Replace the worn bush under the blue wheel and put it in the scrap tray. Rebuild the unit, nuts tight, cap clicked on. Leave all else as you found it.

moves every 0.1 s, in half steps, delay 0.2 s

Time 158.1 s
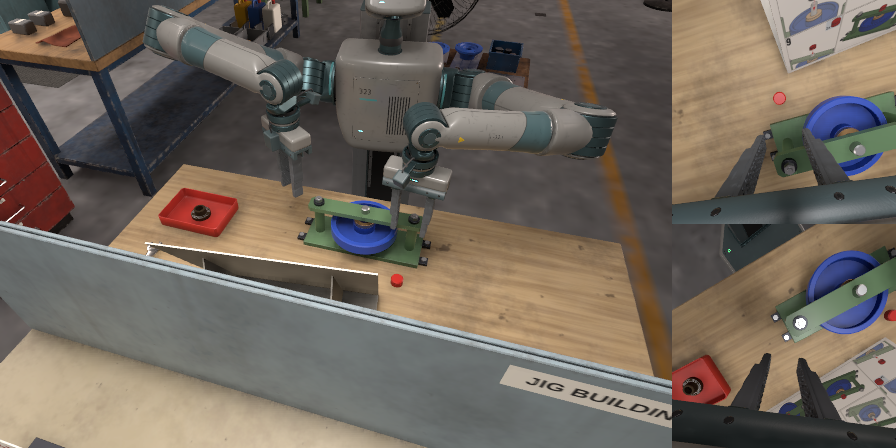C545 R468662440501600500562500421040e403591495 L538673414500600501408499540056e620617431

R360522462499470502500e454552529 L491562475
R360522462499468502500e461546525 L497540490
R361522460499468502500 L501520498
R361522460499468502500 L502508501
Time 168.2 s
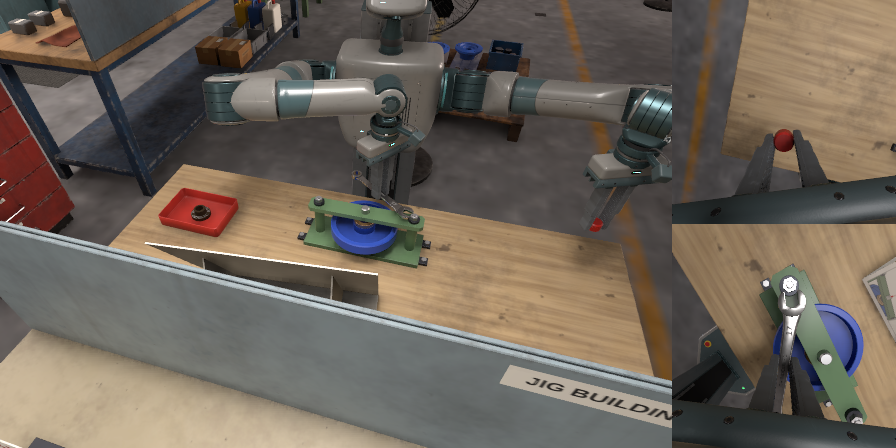C545 R525674450500600500421500439017e441610456 L636662408500600500401500489029e682626472

hold
L498498504
hold
R499498502
R504498500498502499500
R508498501498504499500
R512498503500508500500
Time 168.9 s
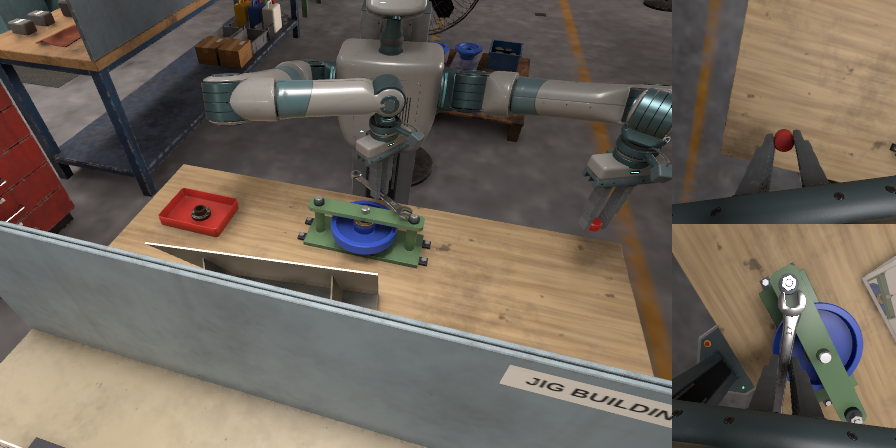C545 R525675451500600500421500439017e440610456 L635662408500600500401500489029e682626472

R512498507500510500500e513490499
R511498509500510500500
R511498511498512499500
R511498511500514500500
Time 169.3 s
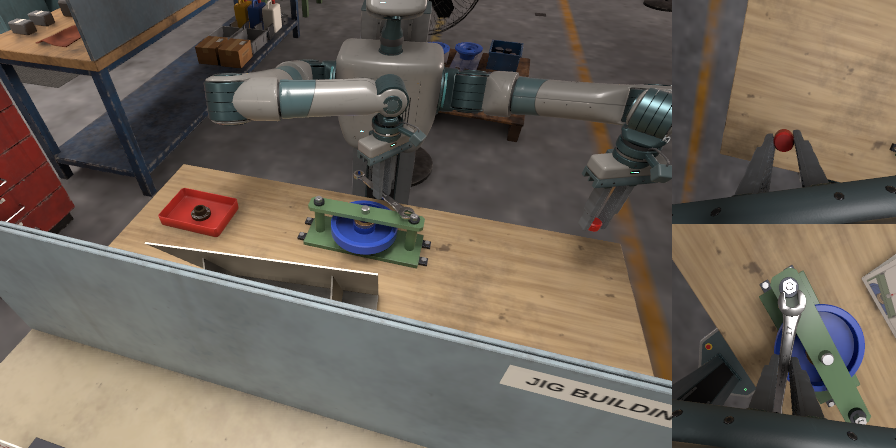C545 R527675451500600500419500442017e442609456 L635662408500600500401500489029e682626472

R513498510500516500500
R513496510501516498500
R514496508501514498500
R513498505501514498500
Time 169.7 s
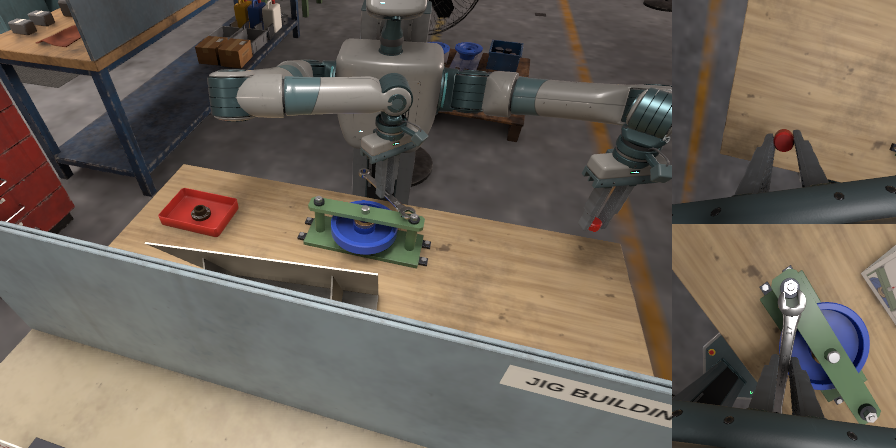C545 R529675452500600500415500448017e444607456 L635662408500600500401500489029e682626472

R513498505500512500500
R514498503500512500500
R513498501500510500500
R512498496
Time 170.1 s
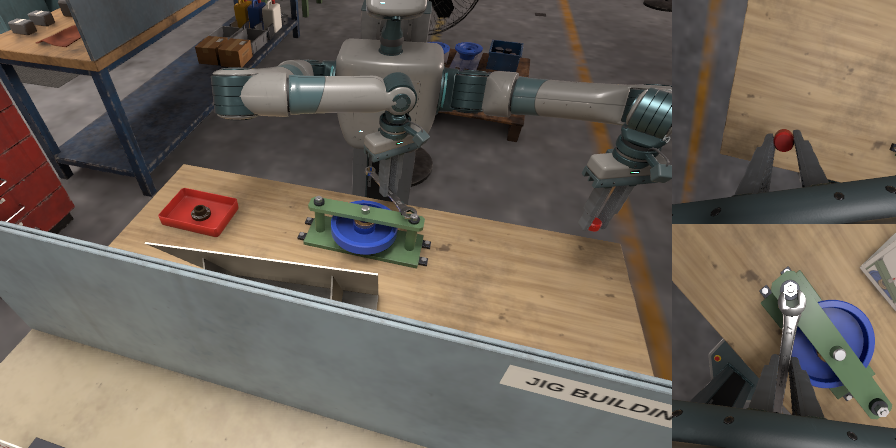C545 R531675453500600500410500456017e446606455 L635662408500600500401500489029e682626472

R511498494499504497500
R509498493
R509498493499502497500
R508498490
